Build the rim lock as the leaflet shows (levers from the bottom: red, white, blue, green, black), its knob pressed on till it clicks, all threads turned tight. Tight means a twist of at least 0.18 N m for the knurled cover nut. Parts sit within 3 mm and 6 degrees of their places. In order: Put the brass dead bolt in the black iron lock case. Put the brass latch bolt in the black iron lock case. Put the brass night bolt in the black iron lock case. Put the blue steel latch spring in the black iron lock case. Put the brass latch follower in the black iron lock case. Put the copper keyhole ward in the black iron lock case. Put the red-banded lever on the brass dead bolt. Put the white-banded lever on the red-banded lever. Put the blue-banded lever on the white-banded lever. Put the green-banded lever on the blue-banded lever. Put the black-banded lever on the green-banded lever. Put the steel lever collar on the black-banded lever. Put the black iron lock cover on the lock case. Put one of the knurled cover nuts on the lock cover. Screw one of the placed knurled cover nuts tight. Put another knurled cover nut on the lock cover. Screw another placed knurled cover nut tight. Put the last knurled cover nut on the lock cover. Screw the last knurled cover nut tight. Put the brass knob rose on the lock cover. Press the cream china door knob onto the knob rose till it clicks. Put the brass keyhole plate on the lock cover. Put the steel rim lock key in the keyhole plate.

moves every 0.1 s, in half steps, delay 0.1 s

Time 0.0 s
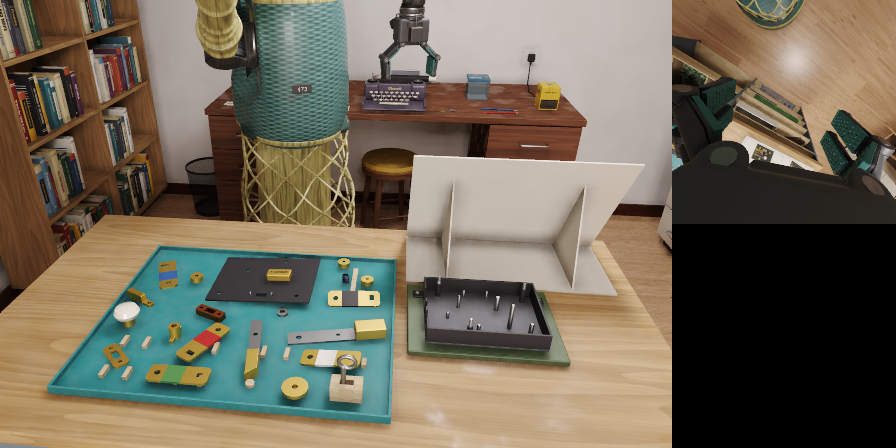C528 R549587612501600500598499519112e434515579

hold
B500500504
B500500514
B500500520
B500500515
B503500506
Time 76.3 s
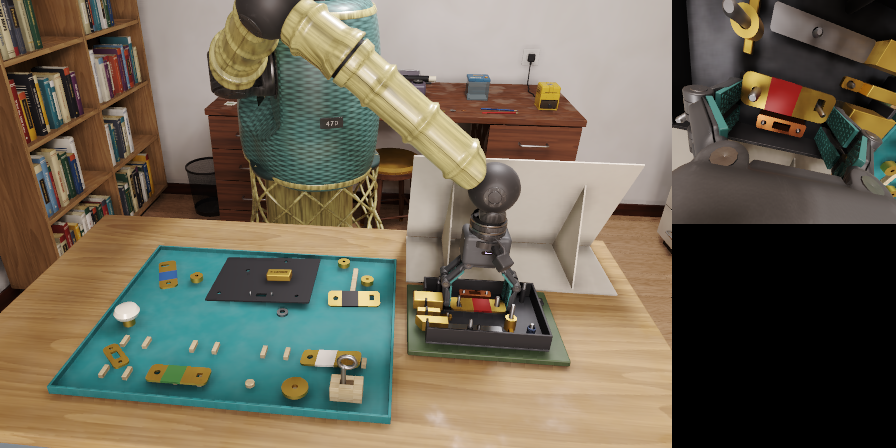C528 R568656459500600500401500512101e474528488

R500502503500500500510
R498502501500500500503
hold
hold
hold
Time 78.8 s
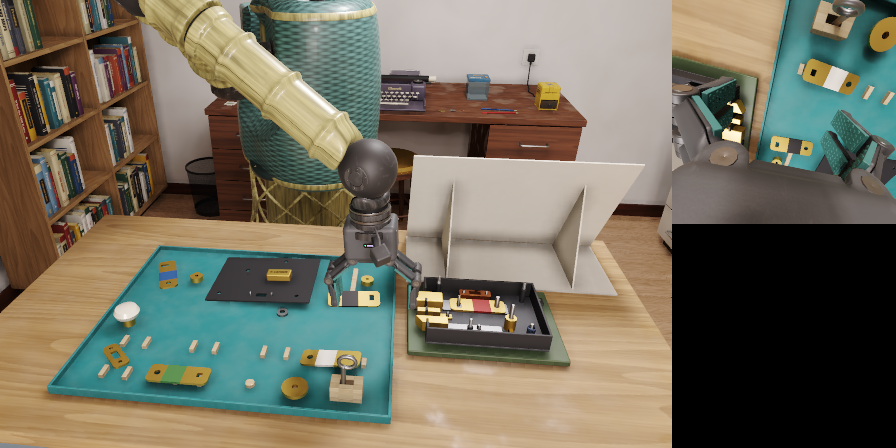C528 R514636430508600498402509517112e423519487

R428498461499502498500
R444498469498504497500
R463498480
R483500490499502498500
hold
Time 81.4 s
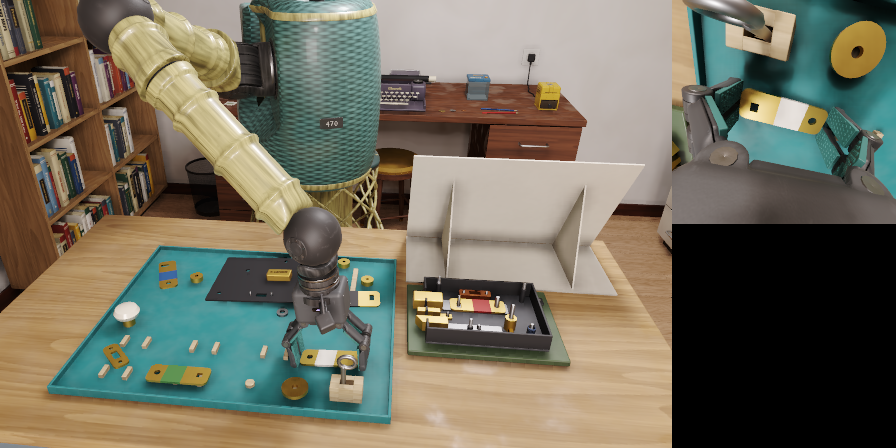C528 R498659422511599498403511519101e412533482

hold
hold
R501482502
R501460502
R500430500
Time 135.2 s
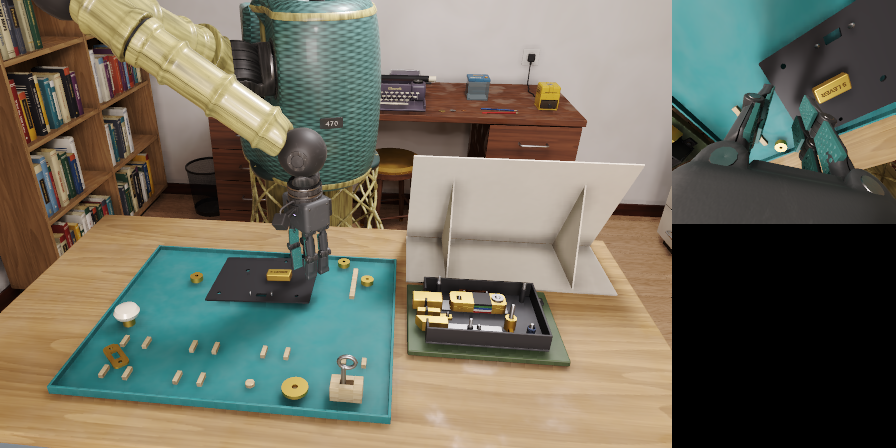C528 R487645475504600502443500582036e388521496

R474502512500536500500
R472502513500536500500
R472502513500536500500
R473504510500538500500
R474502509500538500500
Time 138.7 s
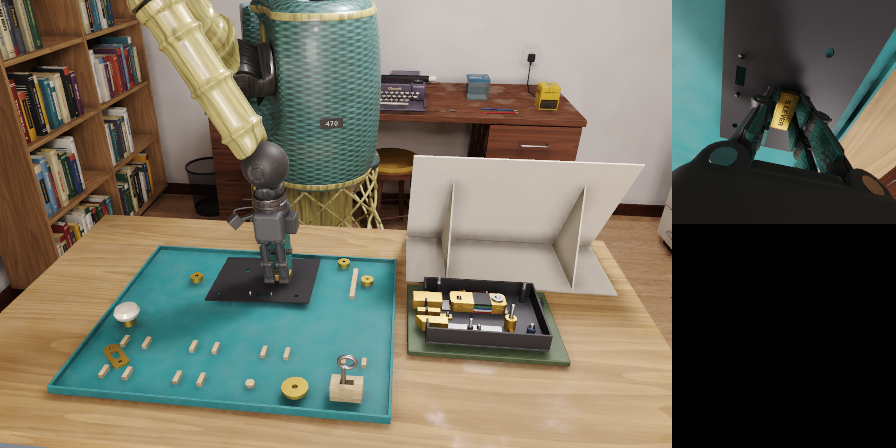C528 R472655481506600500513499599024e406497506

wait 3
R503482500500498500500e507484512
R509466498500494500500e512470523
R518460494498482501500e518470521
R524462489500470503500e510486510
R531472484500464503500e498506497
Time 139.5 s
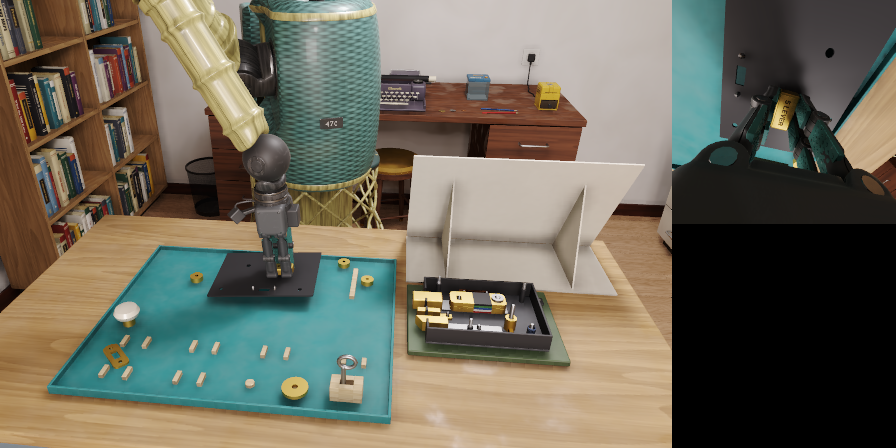C528 R473650481506600500506500600024e408493509

R532480483501464502500
R534484485500464500500
R536484485500464500500
R538484484498464501500
R538484484498464501500
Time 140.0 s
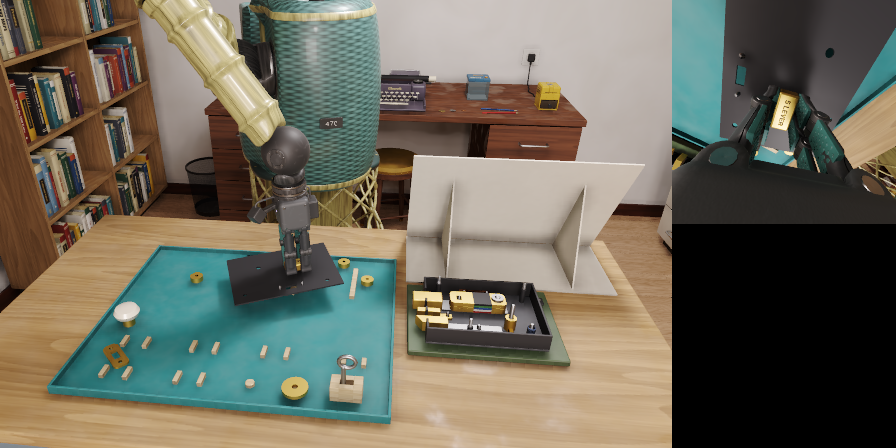C528 R482645476505600502471499596024e406497506

R535484484498466501500
R534484485500464500500
R535484484500464500500
R535484484498466501500
R537484482498464501500
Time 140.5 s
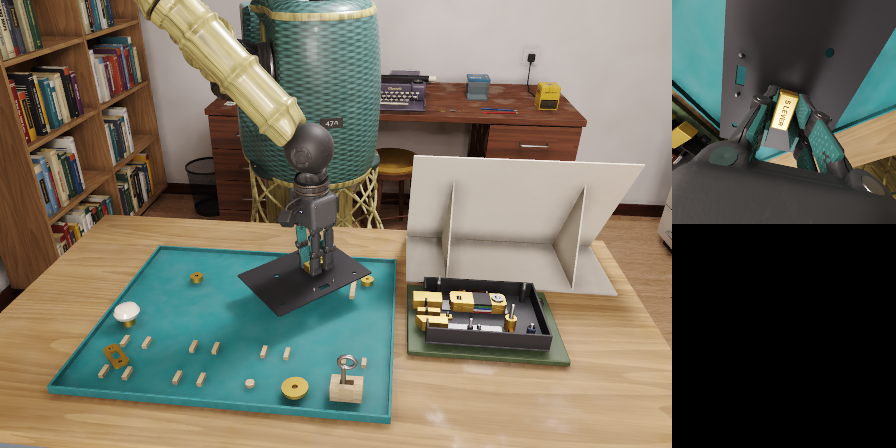C528 R492642472504600503439499579024e407503500

R536484485498464501500
R536484485498464501500
R536484485498466501500
R535486484498466501500
R535486484498464501500
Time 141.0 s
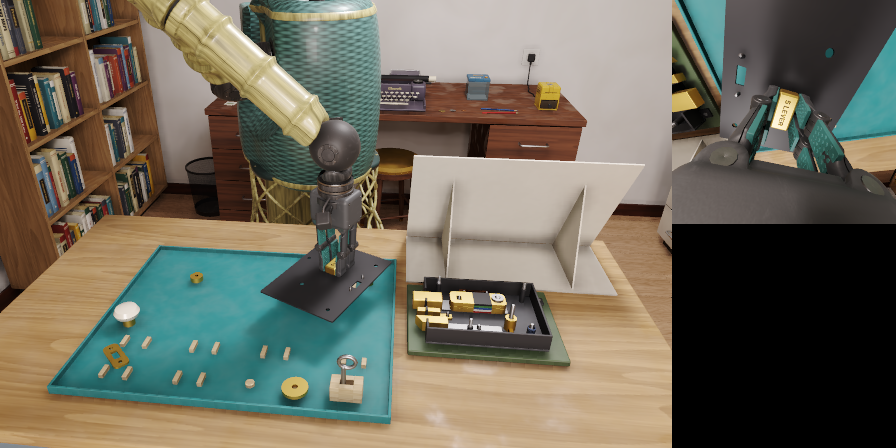C528 R502639467502600504415499553024e411509496

R536488485498464501500
R537488482497466500500
R537490482497464500500
R537490482497464500500
R536492485498464501500
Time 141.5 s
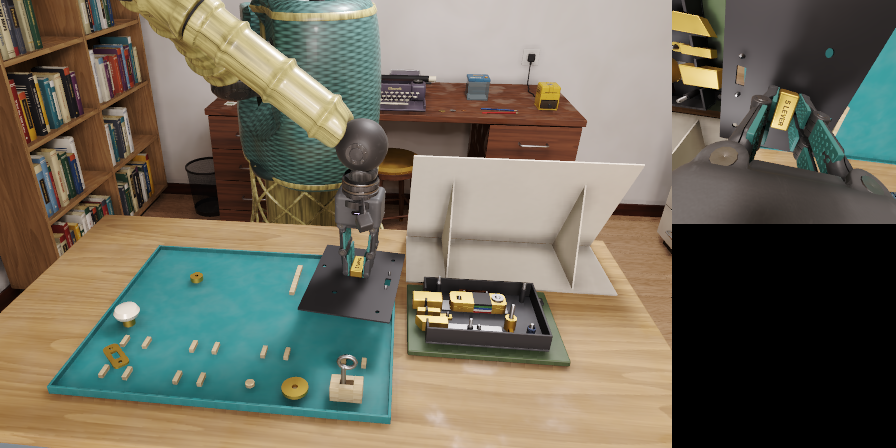C528 R512637462500600503402499520024e416514491

R536492485500466500500
R536492485499466498500
R536492485497464500500
R539492486497464500500
R539494486497464500500
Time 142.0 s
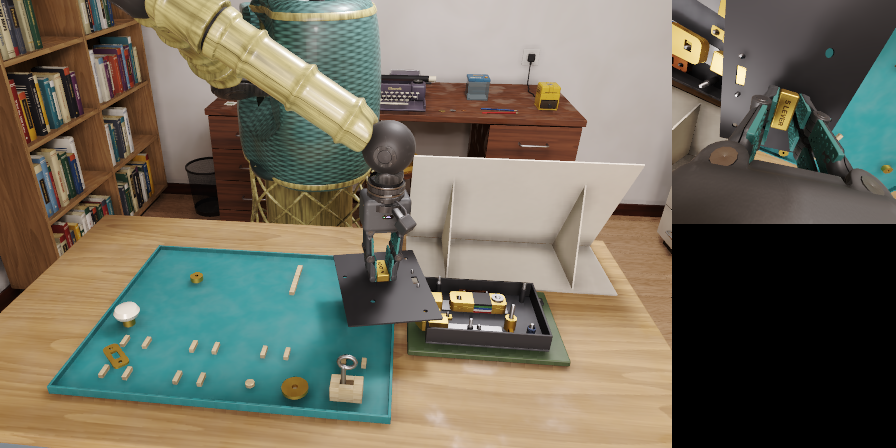C528 R522636457499600503401499485024e423520486

R539492486497464500500
R536492488497466500500
R538492491499466498500
R538492491499464498500
R540494493499464498500
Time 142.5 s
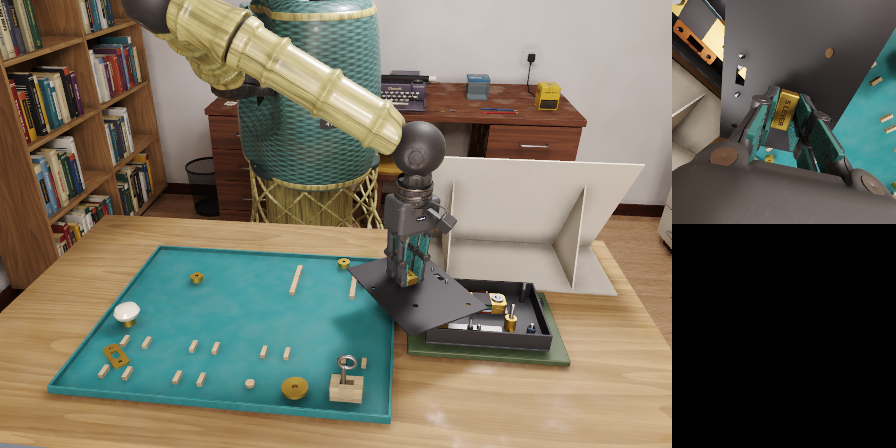C528 R533636454498600502413499451024e430526483

R540492493496466498500
R540492493496466498500
R540494493499464498500
R540494493499464498500
R541494494499464498500
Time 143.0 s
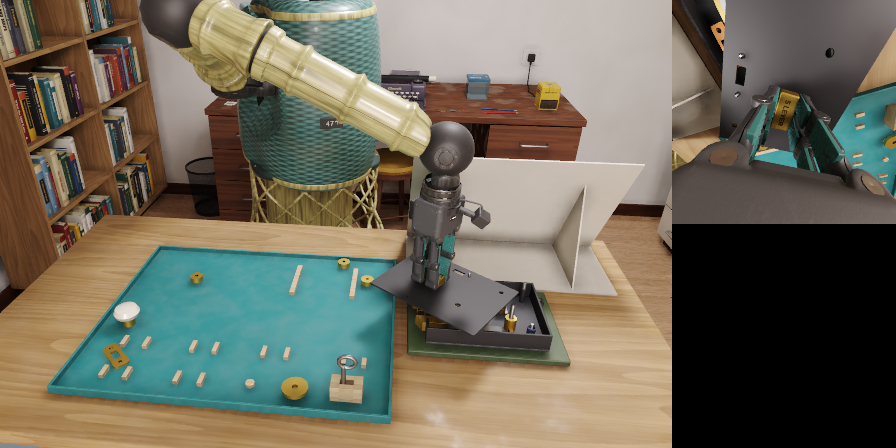C528 R544636451498600501435499424024e439531480

R541494494499466498500
R541494494499466498500
R538496494499464498500
R538498494498464497500
R530506497498464497500
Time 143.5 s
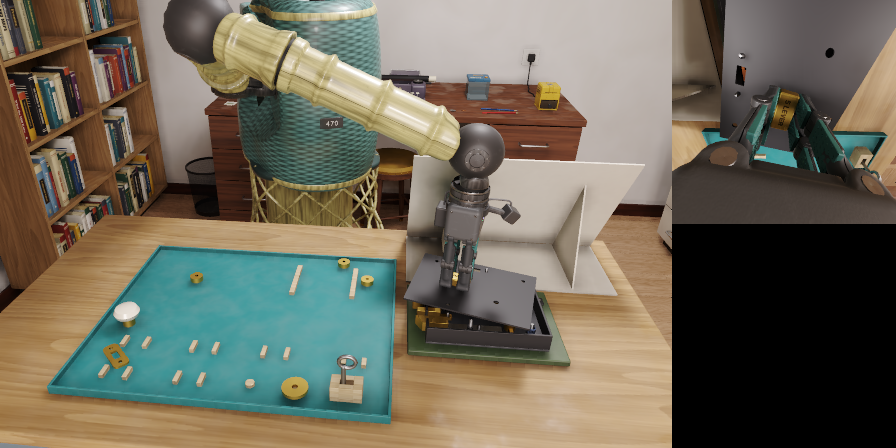C528 R555636449498600500466500406024e447537479

R520514500499466498500
R510508500500480497500
hold
hold
hold
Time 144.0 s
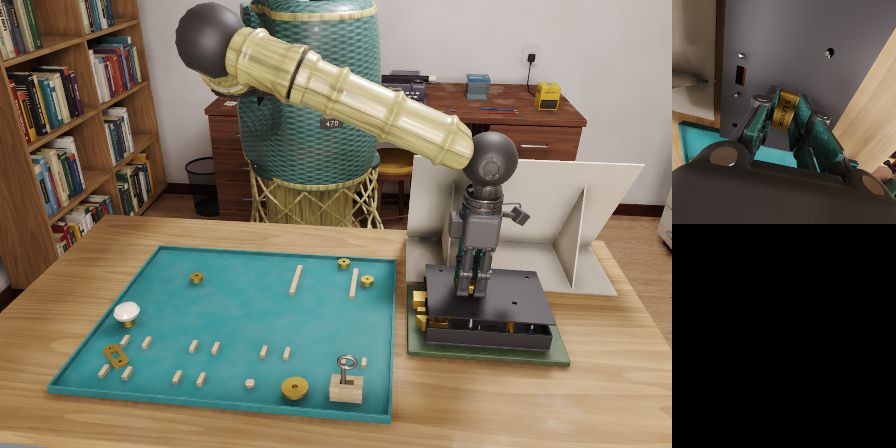C528 R560639448499600500488500401024e451542477

hold
hold
R498494501
hold
hold
hold
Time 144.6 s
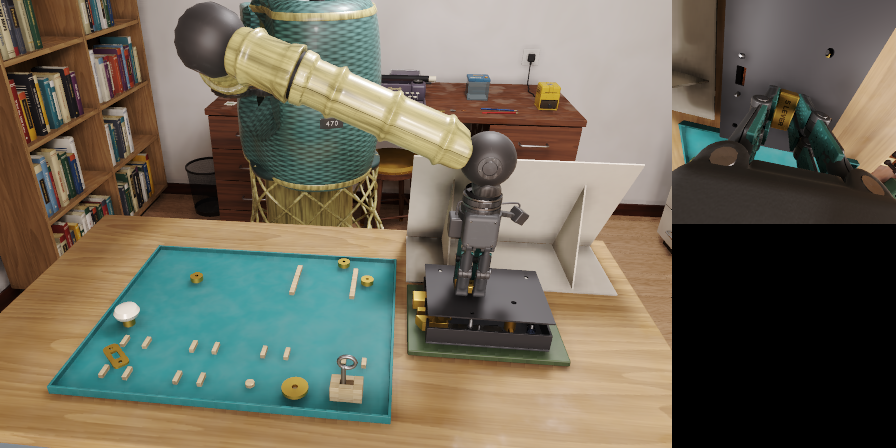C528 R560639449500600500488500401024e450541477

R501502502499500498500
R501508502498500497500
R501510502
R500510500
R500514500
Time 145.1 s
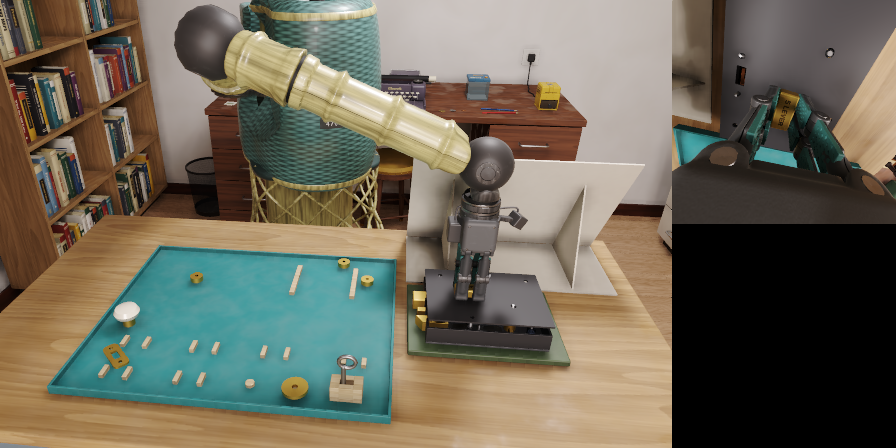C528 R560642449500600499488499401024e450542477

R498516501
R498508501
hold
hold
R501494502
R501500502500500500510
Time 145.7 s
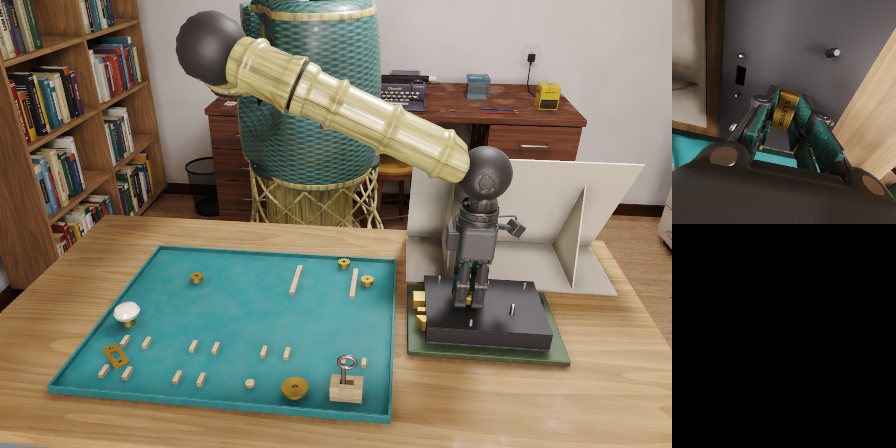C528 R560645449500600499488499401024e451544476

R500500500500500500509
hold
hold
hold
hold
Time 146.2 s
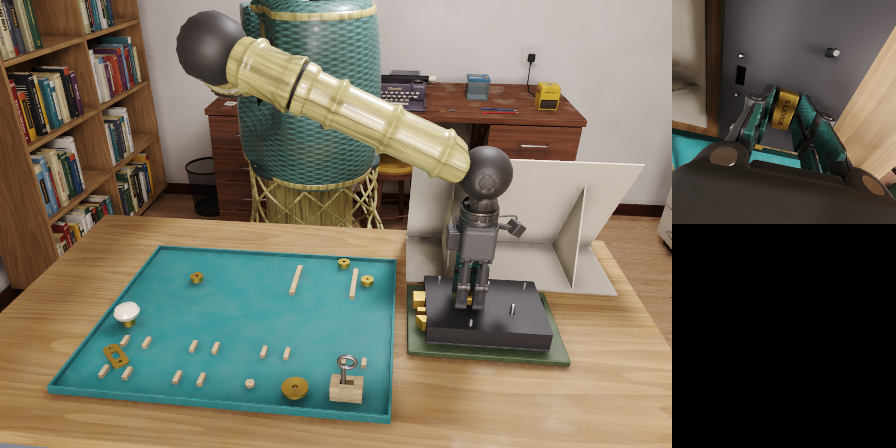C528 R560645449500600499488499401033e451545476

hold
R494480505500496500500
R484462509500490500503
R464466519500478500500
R446484528501468502500
R437496533501464502500
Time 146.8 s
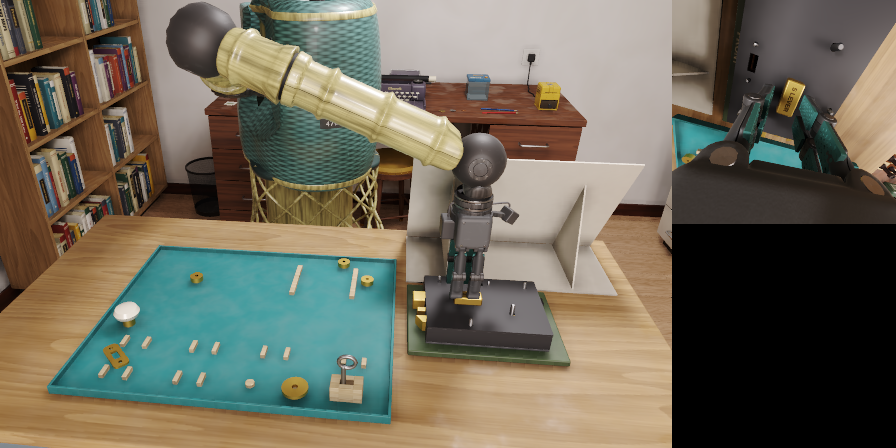C528 R556640451501600499497499400036e445541477

R435500534503464500500
R435502534503462500500
R436506535501462502500
R438512534501464502500
R439518536501464502500
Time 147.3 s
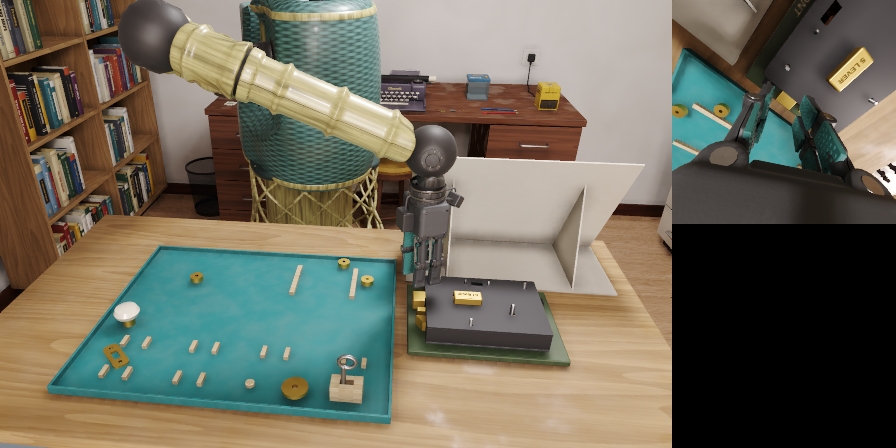C528 R538640460501600499532499405036e427540478

R442524539501462502500
R447526540503462500500
R453528543503464500500
R459528549501464502500
R467522545501462502500
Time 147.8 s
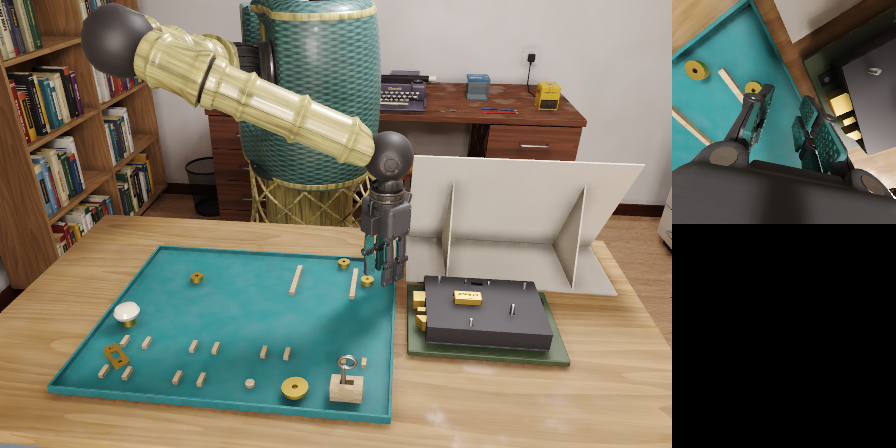C528 R523647471501600500564500423036e412542479

R478514534500466500500
R489508518500480500500
R496504505501494502500
R500500500
hold
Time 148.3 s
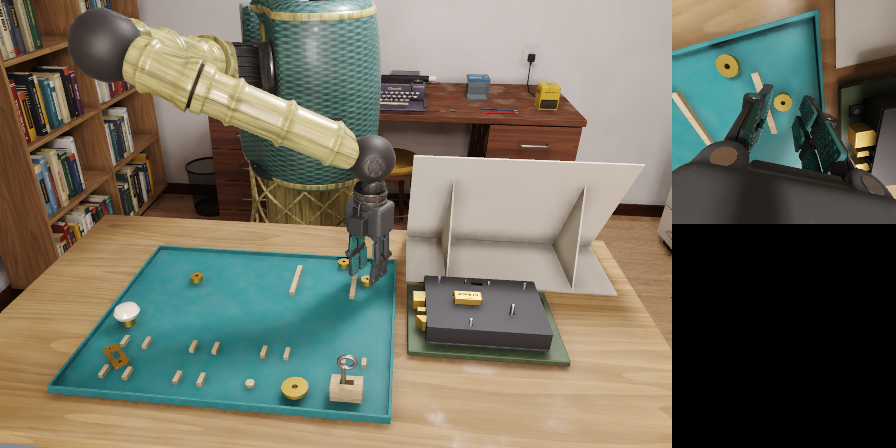C528 R517651478500600500580500440036e407544479

R500500500
R500508503
R500516503
R500520503
R500520503
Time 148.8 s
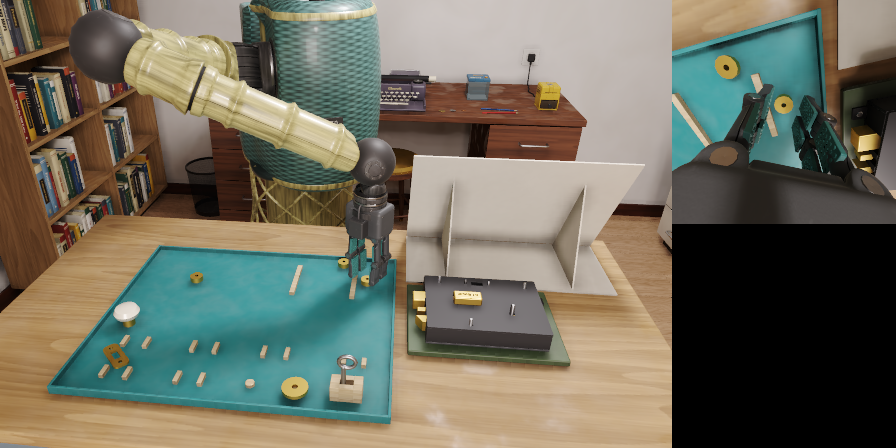C528 R517652478500600500580500440036e408545479

hold
R500502500
R500500500499500498464
hold
hold
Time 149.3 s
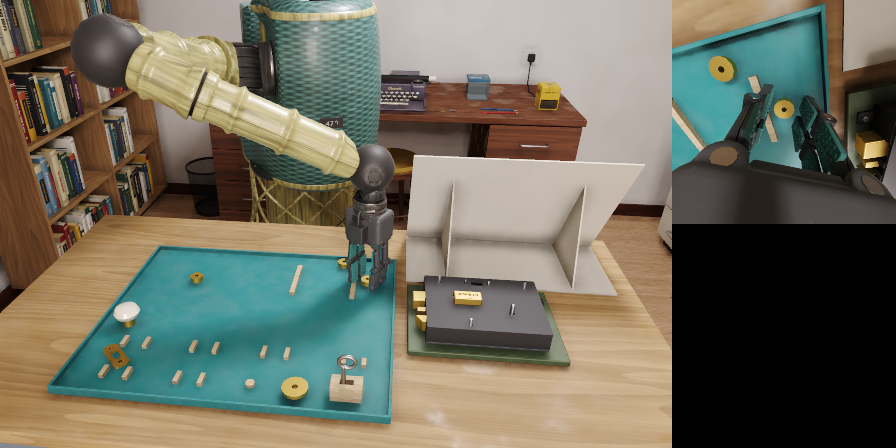C528 R517655479500600500580500440032e408546479

hold
hold
hold
R505482496500494500500
R513464490500488500500
R532456479501478502500
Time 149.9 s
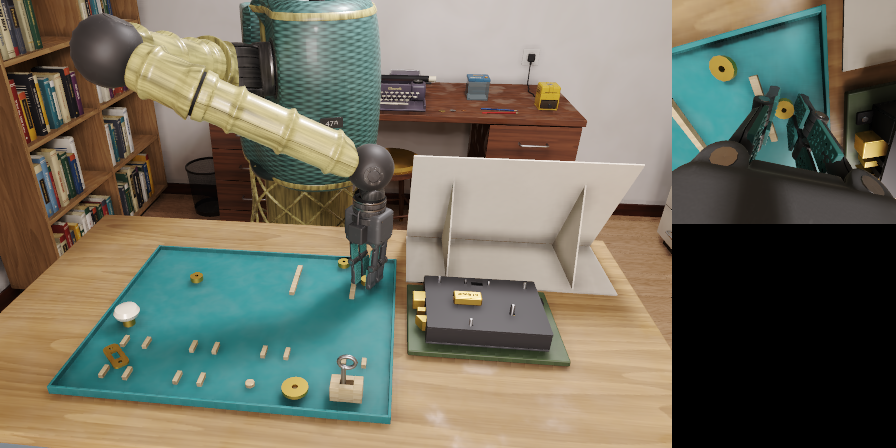C528 R517654478501600500581499442021e408545479

R549456465501468502500
R560458460500464500500
R563462460500464500500
R569464468500464500500
R575470476499464498500
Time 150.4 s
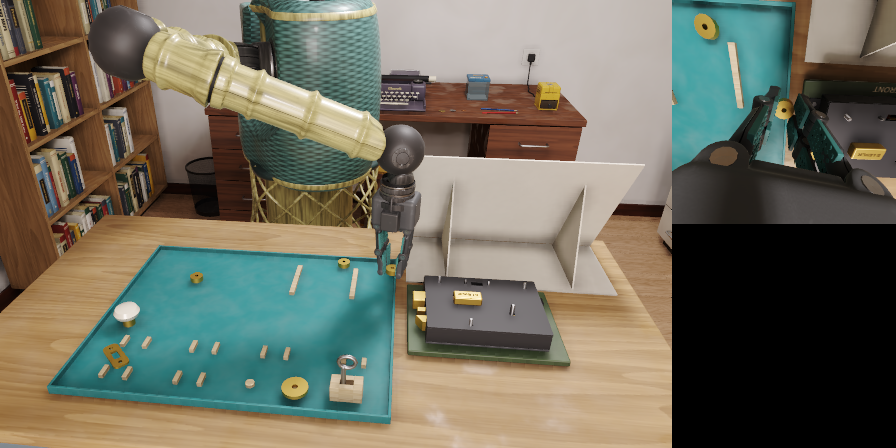C528 R530642470500600501594500467021e418543478

R578480484497466500500
R580486487500464500500
R583488487500464500500
R583490487499464498500
R582490489499464498500
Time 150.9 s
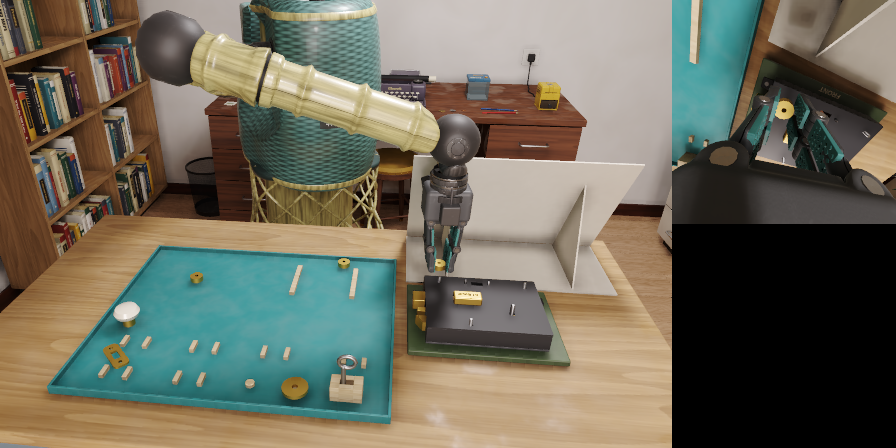C528 R552636465500600501600500501021e437545476

R580490487499466498500
R580490487499464498500
R582492489497464500500
R582490489497464500500
R577490489499464498500
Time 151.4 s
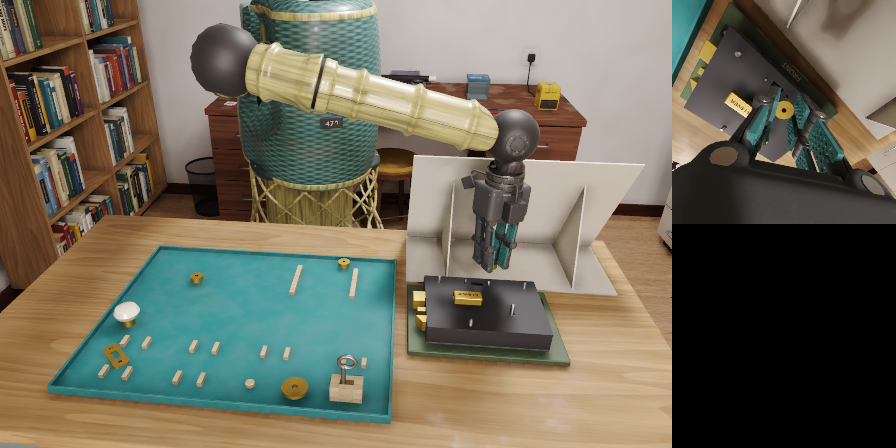C528 R575634461500600501593500536021e458550476

R563492490500464500500
R542496493499468498500
R522498496499480498500
hold
hold
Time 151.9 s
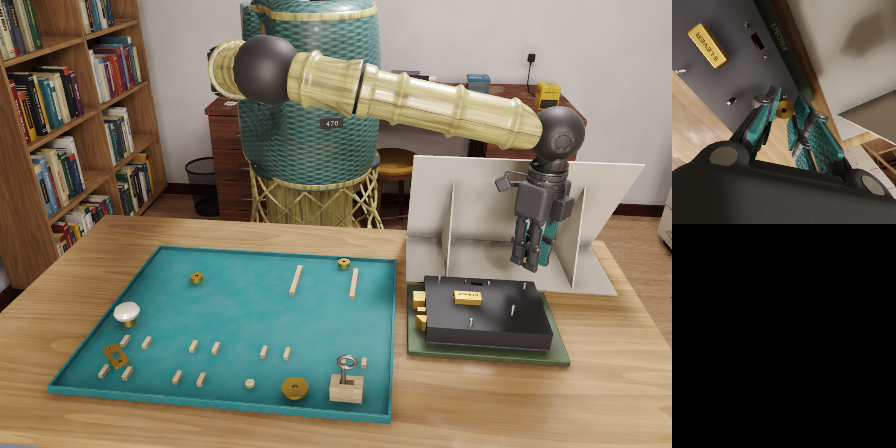C528 R589632459500600500579500562021e472554478

hold
R500510503
R498522504499500498500
R500532503
R500532500
